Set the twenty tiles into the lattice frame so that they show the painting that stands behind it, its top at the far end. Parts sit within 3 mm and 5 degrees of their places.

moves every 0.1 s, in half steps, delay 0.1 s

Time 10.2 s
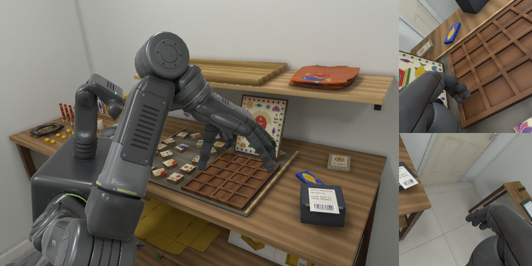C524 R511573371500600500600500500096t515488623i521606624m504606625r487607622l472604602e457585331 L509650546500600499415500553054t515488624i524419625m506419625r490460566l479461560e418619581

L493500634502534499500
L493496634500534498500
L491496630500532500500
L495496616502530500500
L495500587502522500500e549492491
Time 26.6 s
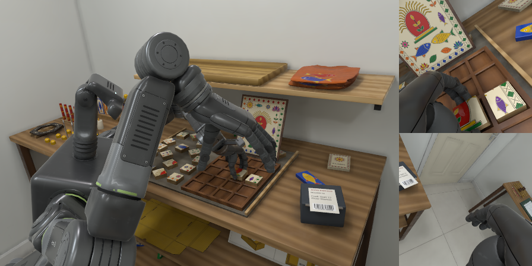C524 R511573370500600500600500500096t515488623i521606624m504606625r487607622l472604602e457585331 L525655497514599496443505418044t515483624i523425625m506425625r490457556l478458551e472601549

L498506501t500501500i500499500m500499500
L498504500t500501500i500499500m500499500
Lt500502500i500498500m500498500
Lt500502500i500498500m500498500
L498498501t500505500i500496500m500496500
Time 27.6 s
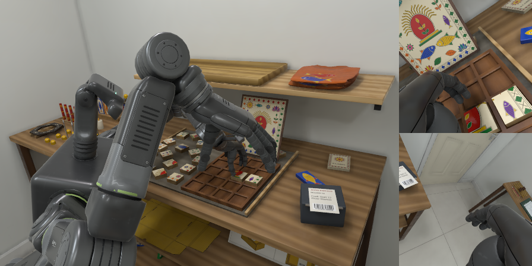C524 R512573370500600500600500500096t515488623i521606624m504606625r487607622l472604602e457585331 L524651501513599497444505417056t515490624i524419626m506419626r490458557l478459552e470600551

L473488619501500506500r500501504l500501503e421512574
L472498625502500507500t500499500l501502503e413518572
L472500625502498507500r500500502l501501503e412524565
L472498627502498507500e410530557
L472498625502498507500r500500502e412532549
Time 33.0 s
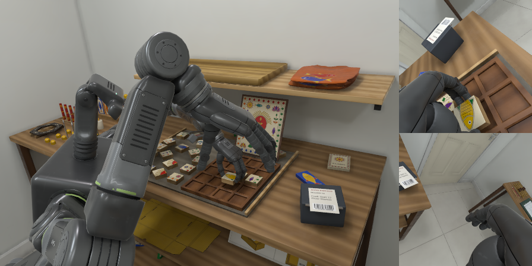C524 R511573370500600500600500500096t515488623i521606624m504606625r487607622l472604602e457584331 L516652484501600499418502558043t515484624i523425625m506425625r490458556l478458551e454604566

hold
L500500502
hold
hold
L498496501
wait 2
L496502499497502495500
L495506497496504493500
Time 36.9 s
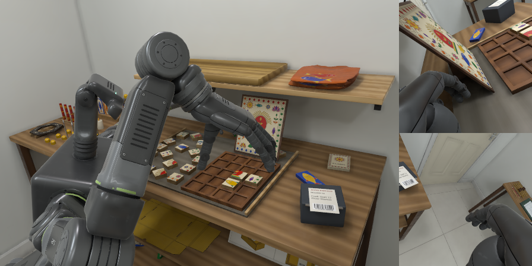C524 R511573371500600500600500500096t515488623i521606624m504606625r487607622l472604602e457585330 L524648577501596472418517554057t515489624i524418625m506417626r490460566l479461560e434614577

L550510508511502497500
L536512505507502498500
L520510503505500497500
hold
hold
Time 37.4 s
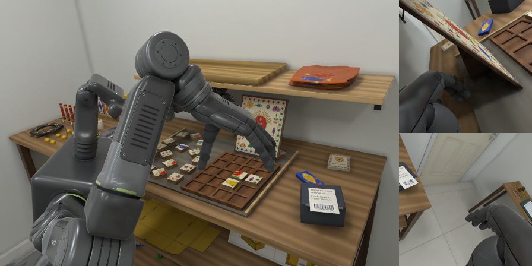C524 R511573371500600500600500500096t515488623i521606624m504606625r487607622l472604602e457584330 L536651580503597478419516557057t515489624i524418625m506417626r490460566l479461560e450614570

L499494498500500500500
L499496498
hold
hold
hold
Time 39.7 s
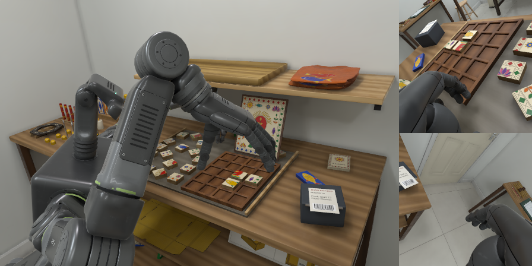C524 R511573371500600500600500500096t515488623i521606624m504606625r487607622l472604602e457584330 L504649559490599489465507593054t515488624i524419625m506419625r490460566l479461560e429615579

L429504403510552486500
L435506412507546487500
L450512434504534491500
L469516458501520494500
L484512480500510498500
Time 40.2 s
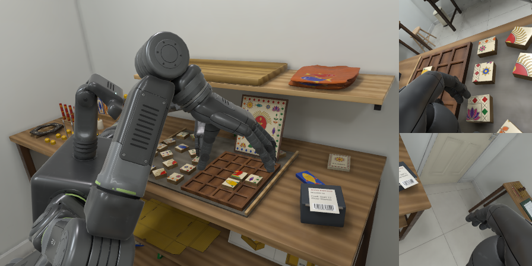C524 R511573371500600500600500500096t515488623i521606624m504606625r487607622l472604602e457584331 L488652538499600500506500600054t515488624i524419625m506419625r490460566l479461560e421617580

hold
hold
hold
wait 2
L500500498
hold
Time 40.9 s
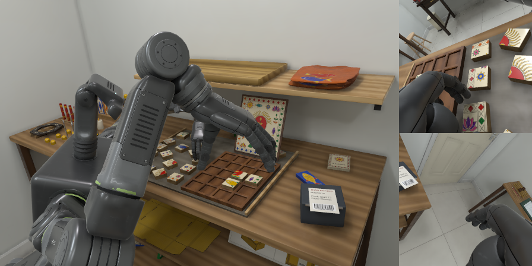C524 R511573371500600500600500500096t515488623i521606624m504606625r487607622l472604602e457584331 L487653536500600500510500599054t515488624i524419625m506419625r490460566l479461560e421618580

hold
hold
L498498500500510500500
L498496500500524500500
L500496498500540500500
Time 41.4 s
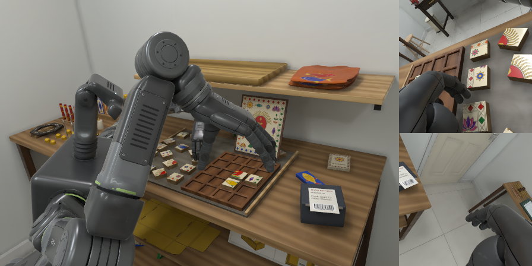C524 R511573371500600500600500500096t515488623i521606624m504606625r487607622l472604602e457584331 L487654536500600500515500599054t515488624i524419625m506419625r490460566l479461560e421617580

L500496498500550500500
L500498498500546500500e539482493
L499500498500536500500
L498510500500520498500
L496524499
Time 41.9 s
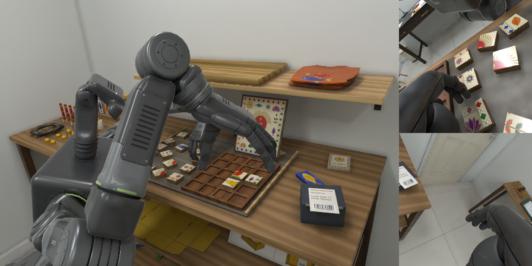C524 R512573371500600500600500500096t515488623i521606624m504606625r487607622l472604602e457584331 L487654535500600500548500588054t515488624i524419625m506419625r490460566l479461560e430614578

L498526500
L498520500t500497500i500503500m500503500
L498512500t500495500i500505500m500505500
Lt500495500i500505500m500505500
L499500498t500495500i500505500m500505500
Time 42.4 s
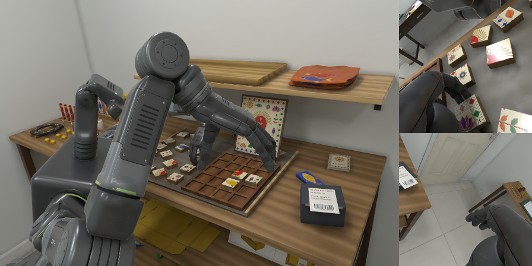C524 R511573371500600500600500500096t515488623i521606624m504606625r487607622l472604602e457584331 L487659536500600500549500587047t515485624i524422625m506422625r490460566l479461560e430615578

Lt500501500i500502500m500502500
Lt500496500l500500499
L498496500t500491499i500503499m500503499r500500497l500500498
L498478500t501487498i499505499m500505498l501500497
L502460499500494500500r500500497
L523452491500470500500t501488498i499507499m500506498r500500497l501499497
L543460484500442500500m500506499r500500497
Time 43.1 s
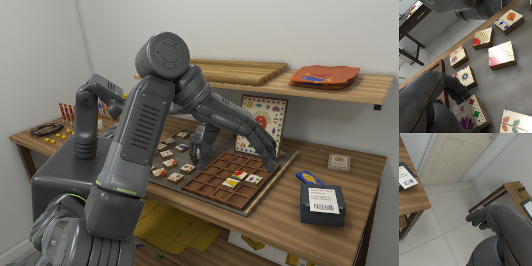C524 R512573371500600500600500500096t515488623i521606624m504606625r487607622l472604602e457584331 L487656535500600500548500588044t515483624i523424625m506424625r490460563l479461557e430615578

L561474478500420500500r500500497l501500498
L568488475500410500500r500500497l500500498
L572496474498404500500
L574496475499402498500r500499497l500500498
L572494474499402498500e502492500
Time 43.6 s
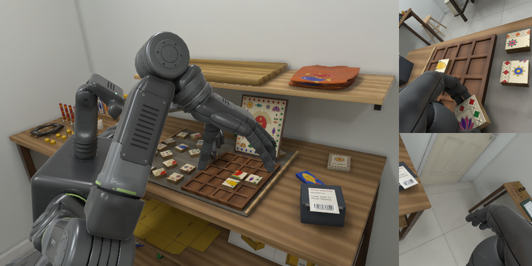C524 R511573371500600500600500500096t515488623i521606624m504606625r487607622l472604602e457584331 L502651530499600500484500599044t515483624i523424625m506424625r490460559l479460554e430615578

L573492472499402498500l500499498e509486496
L574492473500400498500e522484493
L573494472500402498500r499499499e540476487
L573496472501404496500
L573494472501406496500r500499499l500499499
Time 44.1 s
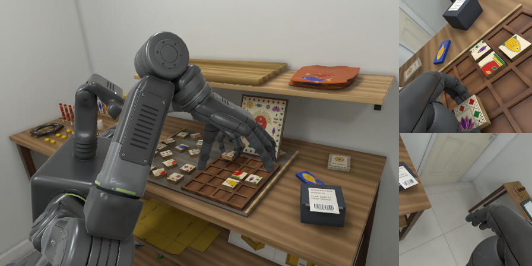C524 R511573371500600500600500500096t515488623i521606624m504606625r487607622l472604602e457585331 L521650524499600499415500553043t515483624i523424625m506424625r490459557l478459551e434611577

L572494474501404496500
L574496473500402498500r500498499
L574496473502400499500e609456421
L574496473502402499500e611460405
L570494476503406497500e603466397
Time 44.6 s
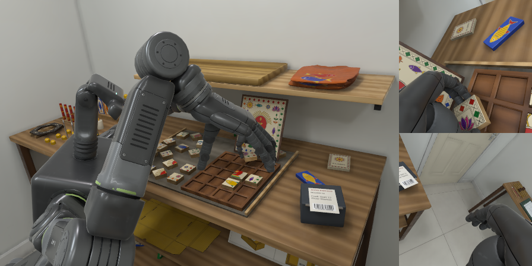C524 R511573371500600500600500500096t515488623i521606624m504606625r487607622l472604602e457584331 L540649518501600499404500473043t515483624i523424625m506424625r490457556l478458551e456602565

L563500476502412499500e596480389
L547508483502432499500
L532516487502456499500
L513514497502480500500
hold
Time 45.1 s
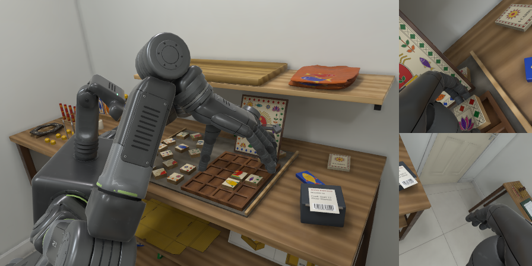C524 R512573370500600500600500500096t515488623i521606624m504606625r487607622l472604602e457585331 L554651513501600501440502420043t515483624i523424625m506424625r490457555l478458551e476598542

hold
L498498500500500498500
hold
hold
L501496496507496506500
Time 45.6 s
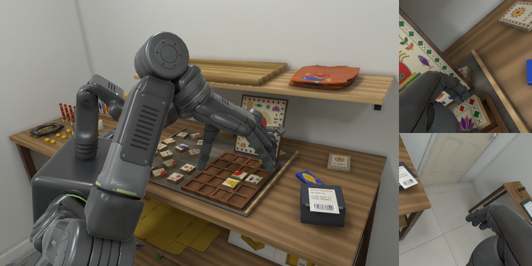C524 R511573370500600500600500500096t515488623i521606624m504606625r487607622l472604602e457585331 L555652512502600502442503418043t515483624i523424625m506424625r490457555l478458551e477599541

L504498493514494512500
L504502493512494509500
L500508498
L498510501
L498514501
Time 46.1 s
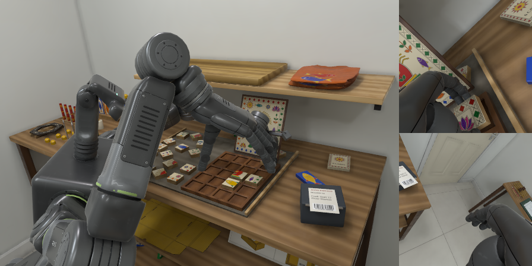C524 R512573370500600500600500500096t515488623i521606624m504606625r487607622l472604602e457585331 L555652511496600509445505417043t515483624i523424625m506424625r490457555l478458551e480599535

L498512501
L498512501t500491499i500505500m500505499
L498508501t500497500i500502500m500502500
L498508501t500501500i500499500m500499500
L498506500t500501500i500499500m500499500
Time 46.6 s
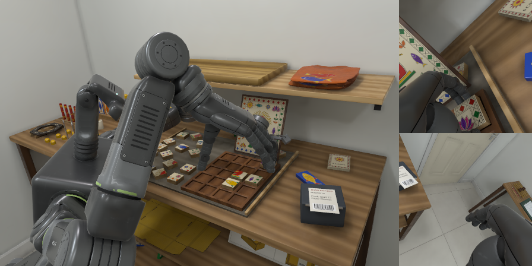C524 R511573370500600500600500500096t515488623i521606624m504606625r487607622l472604602e457585331 L555656512496600509445505417044t515483624i524424626m506424625r490457555l478458551e481601536

L498504500t501502500i500498500m500498500
Lt500502500i500497500m500498500
L498496500t500503500i500496500m500497500
L498480501i500498500
L495464497
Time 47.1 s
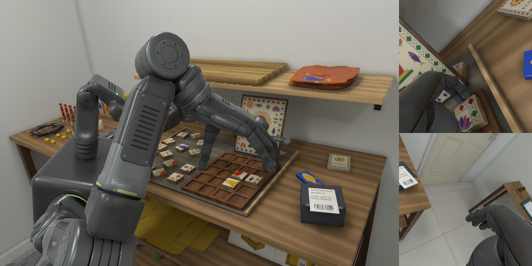C524 R511573370500600500600500500096t515488623i521606624m504606625r487607622l472604602e457585331 L555657511496600509445505417051t515486624i524420625m506420626r490457555l478458551e481601536

L480456471498502500500r500502502l500501502e496474491
L463460440498504500500r500501504l500501503
L447472413498506500500r500502507l501502506
L438490397496506499500i500499500l500500504
L434498390496508499500r500501503l500500502e513488462
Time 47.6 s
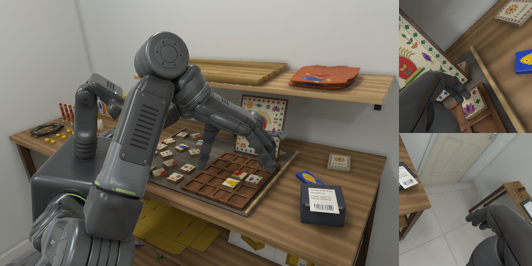C524 R511573370500600500600500500096t515488623i521606624m504606625r487607622l472604602e456584330 L549649501497600508443505418053t515487624i524419625m506419626r490458560l478460554e480596533

L434498391496508499500r500500502l500500502e512474449
L436496396496506499500r500500502e510466443
L442496406496506499500r500500502e508466442
L455500430r500500502l501500502e501470451
L470498454498504501500e500478465
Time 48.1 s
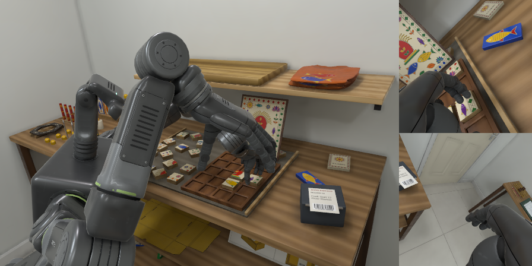C524 R511573370500600500600500500096t515488623i521606624m504606625r487607622l472604602e457584330 L534648474499600505438503421053t515487624i524419625m506419626r490459564l478460558e482590522

L485498478r500501501e500490482
Ll500501501
L498498501
hold
hold
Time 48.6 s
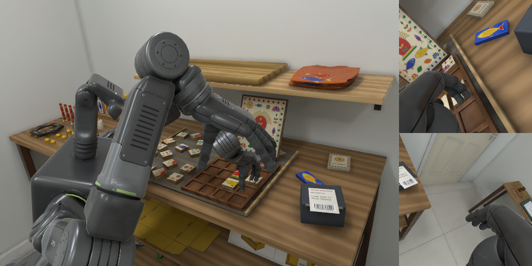C524 R511573370500600500600500500096t515488623i521606624m504606625r487607622l472604602e457584331 L530649468498600504437502422053t515487624i524419625m506419626r490460566l478461560e482587517

hold
hold
L497498503
L497498505
hold
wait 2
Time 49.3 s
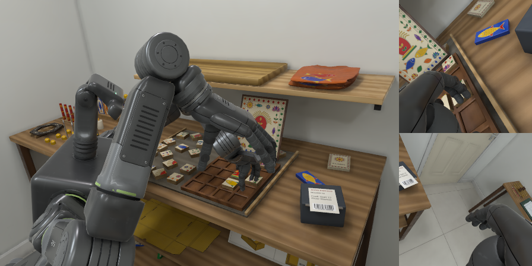C524 R511573370500600500600500500096t515488623i521606624m504606625r487607622l472604602e457584330 L530649468498600504437502423053t515487624i524419625m506419626r490460566l478461560e482587518

hold
R499498506502500499500
R500498510506500499500
R501498515513502499500
R501498521519504498500e496508493
R500498525526504496500e491508487
R499498531530504497500e489506487
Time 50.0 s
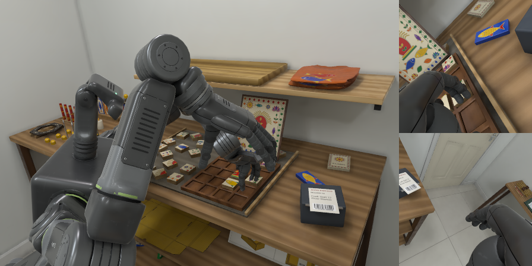C524 R512573373501600508600499499096t515488623i521606624m504606625r487607622l472604602e456585330 L530649468498600504437502423053t515487624i524419625m506419626r490460566l478461560e482587518

R499496537535504498500e489512485
R498494541543506500500e487510485
R495490546550508504500e484514482 L500498502
R490484549558510508500e480516479
R486478550565510512500e480516479
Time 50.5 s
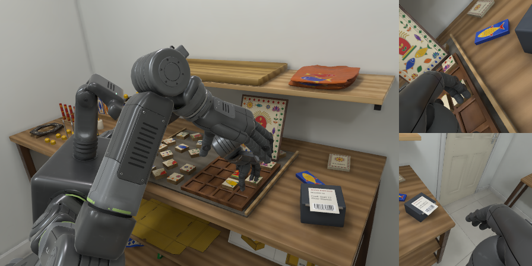C524 R512573383502591541600500493096t515488623i521606624m504606625r487607622l472604602e453588326 L530649468498600504437502423053t515487624i524419625m506419626r490460566l478461560e482587518

R482472549572510517500e477518476
R480466549576510525500e477522476
R477456544581512532500e475518477
R475448535587512539500e471524475
R476438523594512547500e469526474
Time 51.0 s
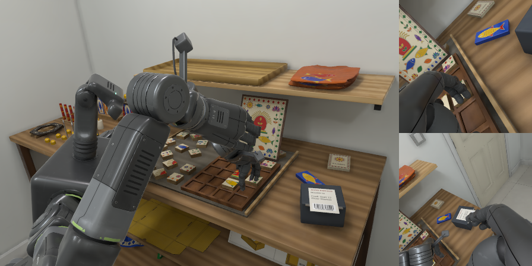C524 R508564397496550586597523491096t515488623i521606624m504606625r487607622l472604602e447592320 L530648468498600504437502423053t515487624i524419625m506419626r490460566l478461560e482587518

R477432509598510554500e467530474
R481428493602508564500e465530475
R489428479604504570500e464528477
R497428460607500577500e462526479
R503432443610496580500e460530478
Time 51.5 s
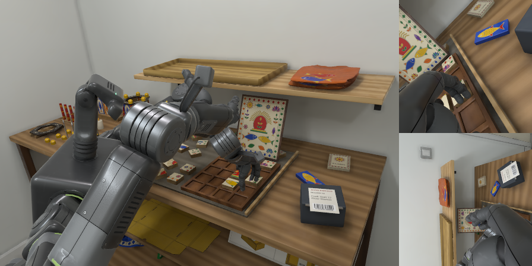C524 R504544398501465594573564523096t515488623i521606624m504606625r487607622l472604602e438599314 L530649468498600504437502423053t515487624i524419625m506419626r490460566l478461560e482587518

R509438430615490585500e463530481
R514448425616484583500e468524486
R517456428615480579500
R520468435610478572500
R520480443607476569500
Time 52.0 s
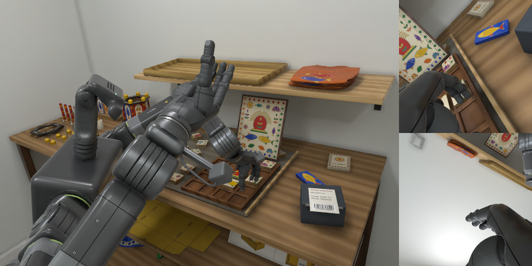C524 R509528378544415529523542588096t515488623i521606624m504606625r487607622l472604602e429605309 L530649468498600504437502423053t515487624i524419625m506419626r490460566l478461560e482587518

R522500450602478566500
R525520455599478567500
R528540461595480566500
R526560467591484567500
R525580475586488568500
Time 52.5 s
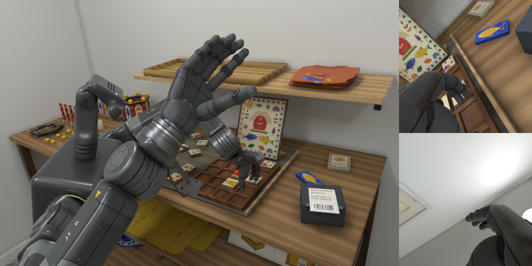C524 R517532363586454478503461592096t515488623i521606624m504606625r487607622l472604602e427607309 L530648468498600504437502423053t515487624i524419625m506419626r490460566l478461560e482587518

R518592484581490567500
R511600490577496566500
R503610495571500564500
R498618501564504567500
R491620504554508566500
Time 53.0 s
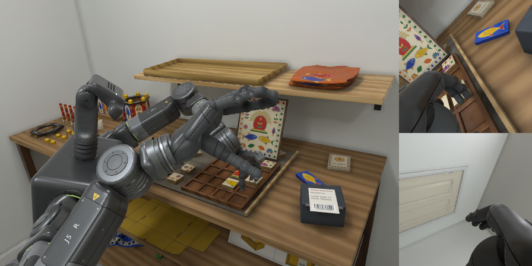C524 R522559358594527477535419548096t515488623i521606624m504606625r487607622l472604602e426609308 L530649468498600504437502423053t515487624i524419625m506419626r490460566l478461560e482587518

R482620506544508566500
R476616507534508564500
R470606507527508560500
R463594510521506557500
R460582511516504551500
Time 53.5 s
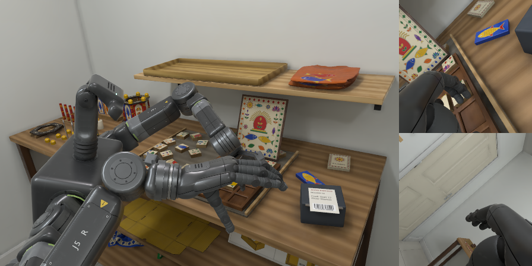C524 R517591360562578491578439516096t515488623i521606624m504606625r487607622l472604602e425610308 L530649468498600504437502423053t515487624i524419625m506419626r490460566l478461560e482587518

R460570511512502546500
R460558511509500539500
R463544510507500532500e509508498
R468536507504500528500
R474526506503500521500
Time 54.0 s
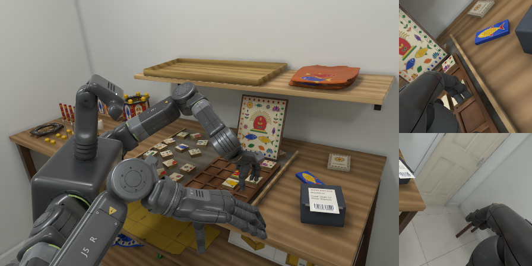C524 R506609362529596500595471509096t515488623i521606624m504606625r487607622l472604602e426611308 L530649468498600504437502423053t515487624i524419625m506419626r490460566l478461560e482587518

R480516506503500515500
R488506505502500509500
R493502502
R498498501
hold
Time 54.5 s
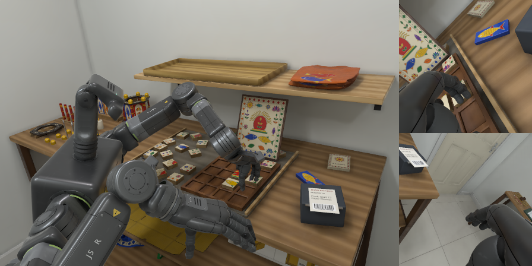C524 R501614363517598502598483508096t515488623i521606624m504606625r487607622l472604602e426612308 L530649468498600504437502423053t515487624i524419625m506419626r490460566l478461560e482587518

hold
hold
hold
R497494503
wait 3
B500499501
B500497505
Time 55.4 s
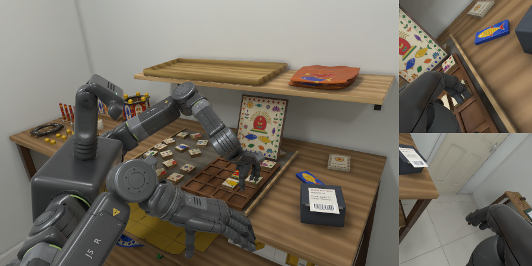C524 R501614363517598502598483509096t515488623i521606624m504606625r487607622l472604602e426611308 L530649468498600504437502423053t515487624i524419625m506419626r490460566l478461560e482587518

B501494511
R498498501 B501491518
B501487525
B502484531
B503481537
